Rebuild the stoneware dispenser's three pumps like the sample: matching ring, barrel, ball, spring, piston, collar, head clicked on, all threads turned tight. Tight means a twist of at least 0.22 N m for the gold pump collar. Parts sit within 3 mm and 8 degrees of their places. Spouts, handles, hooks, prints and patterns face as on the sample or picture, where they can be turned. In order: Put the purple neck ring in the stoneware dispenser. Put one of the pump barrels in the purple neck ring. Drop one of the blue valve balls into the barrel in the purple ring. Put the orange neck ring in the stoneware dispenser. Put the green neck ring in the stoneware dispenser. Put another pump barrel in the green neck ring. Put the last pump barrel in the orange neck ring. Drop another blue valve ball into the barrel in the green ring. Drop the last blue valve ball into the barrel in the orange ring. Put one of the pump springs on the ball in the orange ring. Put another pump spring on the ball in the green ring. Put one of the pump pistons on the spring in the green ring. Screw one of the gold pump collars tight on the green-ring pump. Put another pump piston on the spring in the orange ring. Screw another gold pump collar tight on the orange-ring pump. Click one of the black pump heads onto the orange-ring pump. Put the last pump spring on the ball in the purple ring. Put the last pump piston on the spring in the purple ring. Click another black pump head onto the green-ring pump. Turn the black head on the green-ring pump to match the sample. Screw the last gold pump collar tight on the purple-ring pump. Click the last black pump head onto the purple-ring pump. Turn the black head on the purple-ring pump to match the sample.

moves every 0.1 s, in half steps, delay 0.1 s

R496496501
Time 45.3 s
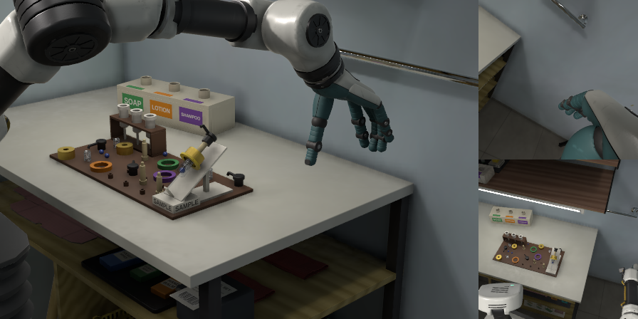C521 R533598529500600500579500562096t515488623i521606624m504606625r487607622l472604602e445537475

Rm500498500
Ri498500500m500481499r500489501l500498501
Ri496500500m500456485r500458494l502476507
Ri495500500m502444462r502436467l506446496
Rm502458456r503448447l507438468
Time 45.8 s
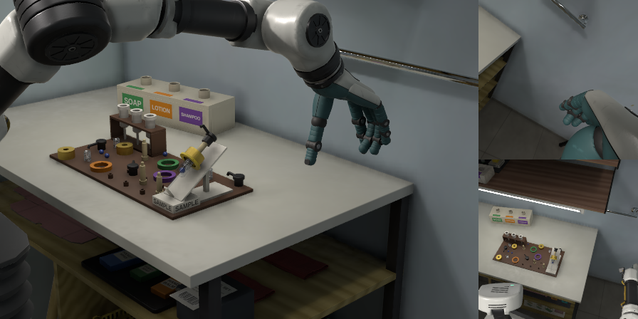C521 R533598529500600500579500562092t515488623i519606624m504585623r487591622l472598605e445537475

Ri498500500m502481468r502475456l504461454
Rl502488462
Rm500499494l500500484
Rm500500495r500501495l501500495
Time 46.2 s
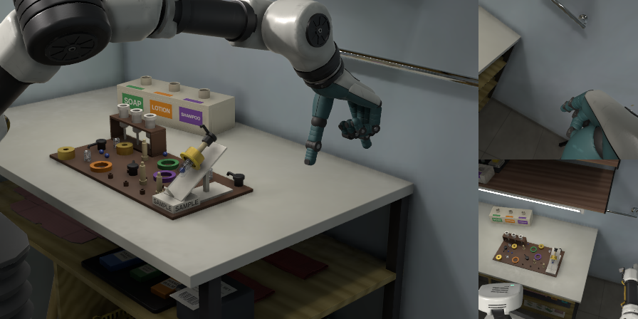C521 R533598529500600500579500562071t515488623i516605624m506543579r490539571l478539563e445537475

R497490500
R496474498e499482498
R493454498500500497500l500501499e497460502
R492438499e493442508
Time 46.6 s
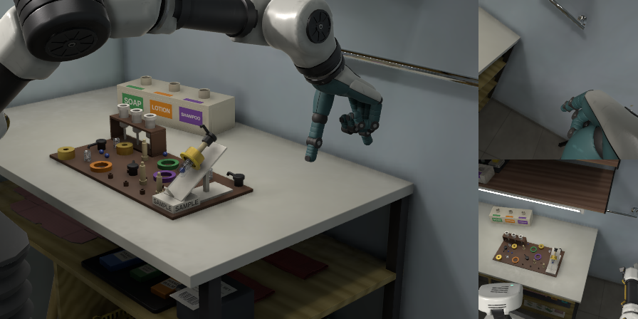C521 R533595529500600500579500562072t515488623i516605624m506544574r490540567l479538560e444535475

R493440500e496440515
R498448501e500444520
R500452503e502448516
R498460501e502452513
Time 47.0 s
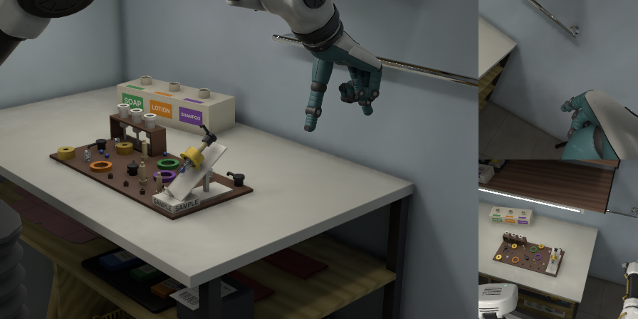C521 R533583529501600500579499562072t515488623i516605624m506544574r490540566l479539560e443523477

R498458501e503452510
R498464501500500500500e506454511
R498476501e507466510
R497494502498500501500
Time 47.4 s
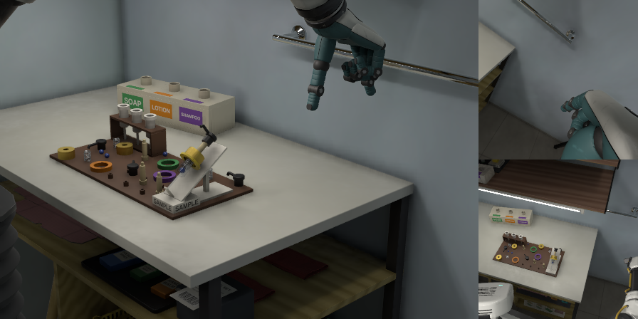C521 R533576529500600500579499562072t515488623i516605624m506544574r490540566l479539560e443513480

hold
R497498500500500500500
R497492500
hold
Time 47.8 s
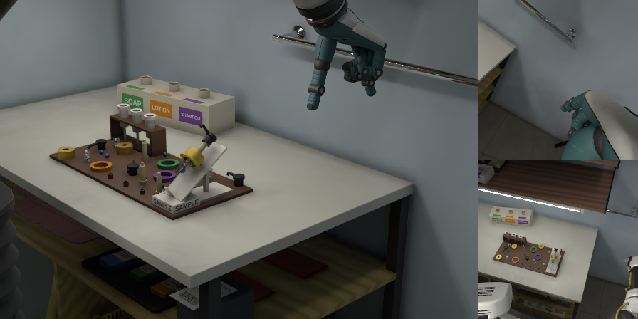C521 R534577529500600500579500562072t515488623i516605624m506544574r490540566l479539560e443511481

hold
R494496499500500500500
R492500493
R489506488500498503500
R486512481499496506500
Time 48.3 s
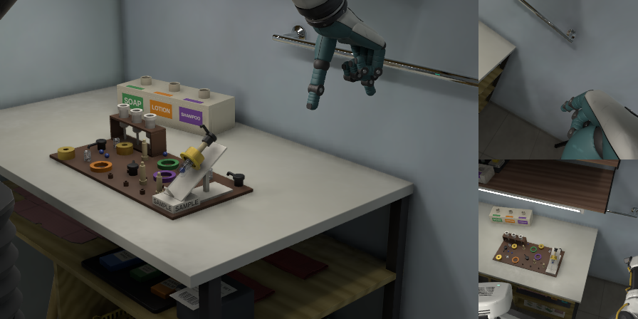C521 R533577529500600500579500562072t515488623i516605624m506544574r490540566l479539560e443511480

R481518474500496507500
R476524471500494507500
R472530469500492510500
R469534468498490511500
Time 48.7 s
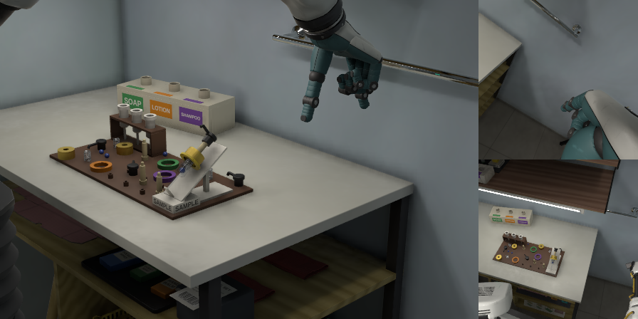C521 R530581524495600500577504564072t515488623i516605624m506544574r490540566l479539560e443516473

R466540471498488511500
R461544474500486510500
R456548478501484512500
R455550483501482512500
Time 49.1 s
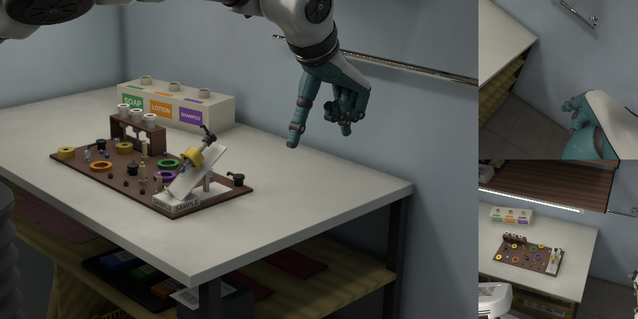C521 R524589518488599499571509570072t515488623i516605624m506544574r490540566l479539560e444525463

R455552493502478509500
R454552502500476507500
R454550512502476506500
R457544519502476503500
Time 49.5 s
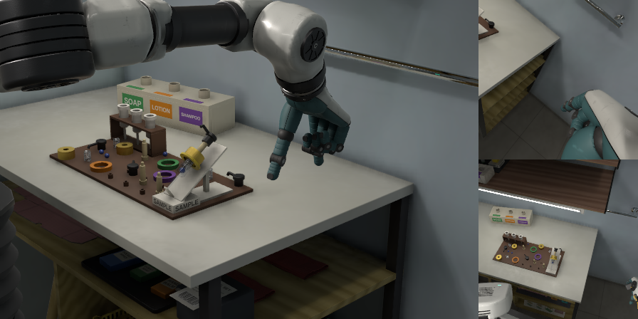C521 R516600516482598498560513579072t515488623i516605624m506544574r490540566l479539560e444542452

R459540528503474500500e510606483
R461536534502472499500e510606490
R463530540503474498500e509604506
R466526545504474495500
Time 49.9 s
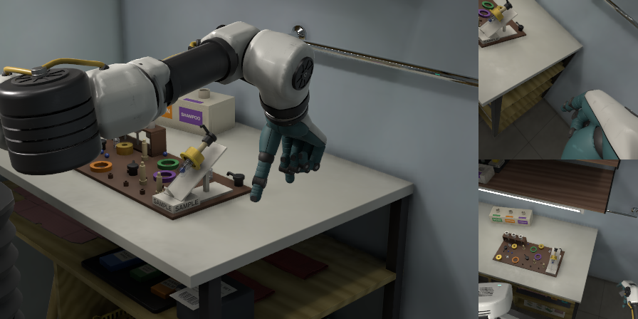C521 R508609520482598496545512589072t515488623i516605624m506544574r490540566l479539560e446562449

R471512549504476492500
R471514551504476492500
R474506552504478489500
R477498549504482489500
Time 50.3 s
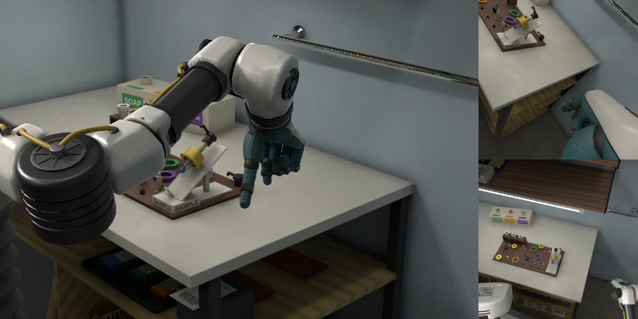C521 R503613528486599496531508595072t515488623i516605624m506544574r490540566l479539560e449583453

R479496545504484489500
R482492543504486489500
R484492539503488490500
R486490535502490493500
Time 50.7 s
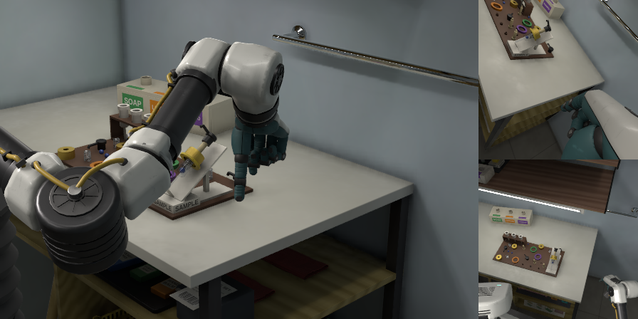C521 R499614539494600498518503598072t515488623i516605624m506544574r490540566l479539560e451595460

R489490528502492493500
R491492519
R494492512502496496500
R495494506
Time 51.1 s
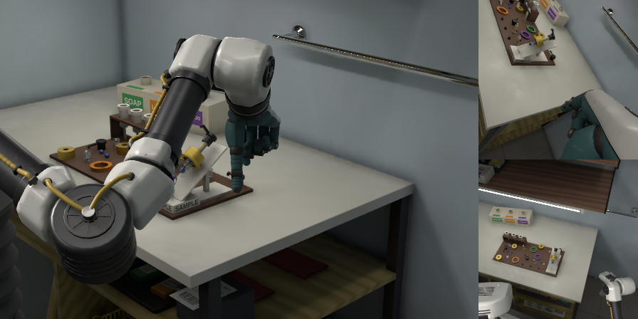C521 R497612544499600500513501599072t515488623i516605624m506544574r490540566l479539560e452602466

hold
hold
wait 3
R494494502
hold
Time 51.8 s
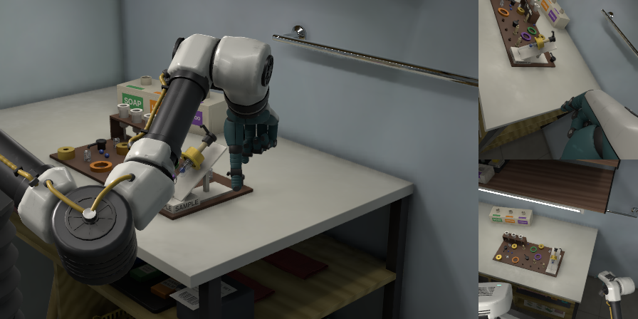C521 R497612545500600500512500599072t515488623i516605624m506544574r490540566l479539560e452602467

hold
hold
B500501501
B503508506
B507522516
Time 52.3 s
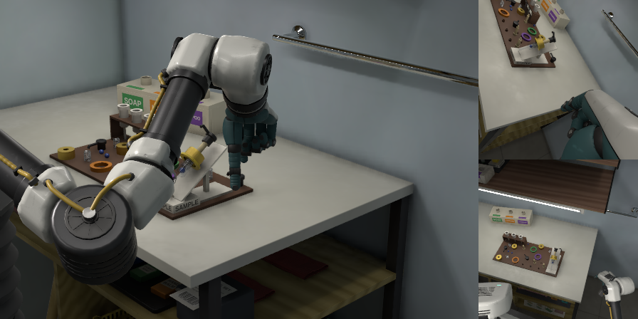C521 R496612545500600500512500599072t515488623i516605624m506544574r490540566l479539560e452602466

B512537528
B515549537
B516555541
B516555540
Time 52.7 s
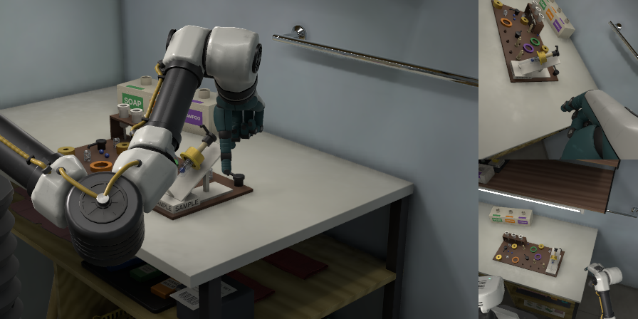C521 R490612567500600501505499600072t515488623i516605624m506543574r490540566l479539560e452603487

B514548535
B511536527
B506520516
B504509508
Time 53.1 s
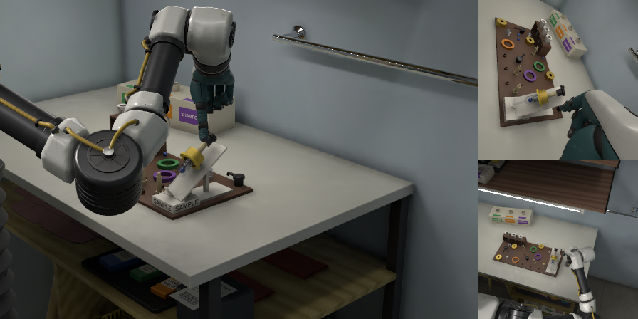C521 R478612602500600500495500600072t515488623i516605624m506543574r490540566l479539560e449601514

B507512511
B514526522
R493496515 B520540533
B525549540
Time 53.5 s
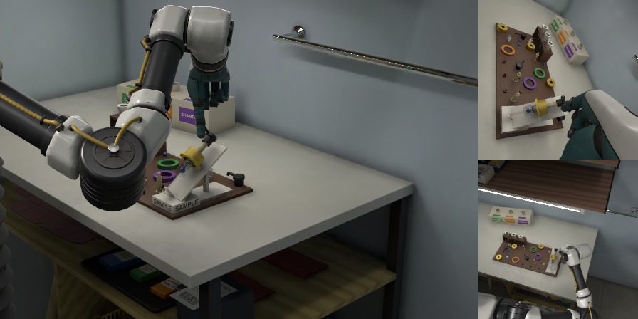C521 R477612609499600501491499600072t515488623i516605624m506543574r490540566l479539560e449601526

B527552542
B526550540
B521541533
B514527523
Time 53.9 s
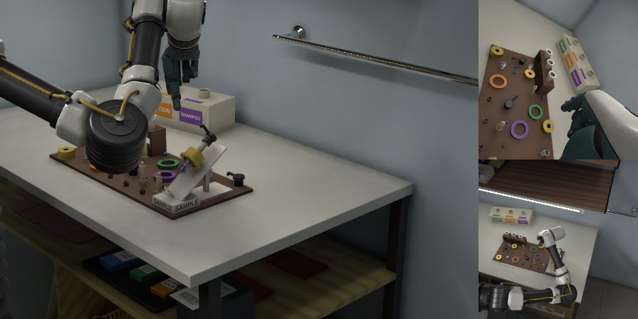C521 R460612650500600500479500598072t515488623i516605624m506543574r490540566l479539560e444602561

B506512511
hold
hold
hold
